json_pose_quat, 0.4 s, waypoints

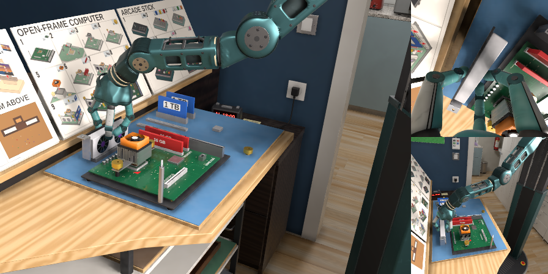R 636 -136 70, 10 -6 -99, -87 48 -12, 26, tips 0 -32 153, 14 8 148, -14 8 148. Base. Camera 478 946 563, -8 -91 -41, -100 5 7
{"arm": {"position": [0.636, -0.136, 0.070], "rotation": [0.030, -0.507, 0.860, -0.052], "gripper": 0.026, "thumb": [0.000, -0.032, 0.153], "index": [0.014, 0.008, 0.148], "middle": [-0.014, 0.008, 0.148]}, "base": [0.000, 0.000, 0.000]}

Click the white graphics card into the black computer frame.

{"arm": {"position": [0.636, -0.137, 0.072], "rotation": [0.031, -0.507, 0.860, -0.053], "gripper": 0.011, "thumb": [0.000, -0.001, 0.139], "index": [-0.006, -0.004, 0.133], "middle": [0.006, -0.003, 0.134]}}
